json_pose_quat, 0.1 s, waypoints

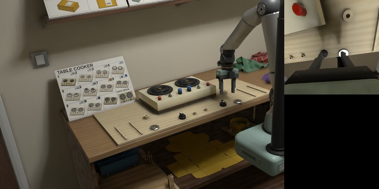R 383 10 75, -11 11 -99, -16 -98 -9, 60. Base. Camera -776 1033 690, 85 -38 -36, -45 -89 -11
{"arm": {"position": [0.383, 0.010, 0.075], "rotation": [0.051, -0.994, 0.076, 0.057], "gripper": 0.060}, "base": [0.000, 0.000, 0.000]}

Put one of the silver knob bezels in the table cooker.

{"arm": {"position": [0.349, -0.030, 0.054], "rotation": [-0.001, -1.000, 0.010, -0.002]}, "base": [0.000, 0.000, -0.001]}
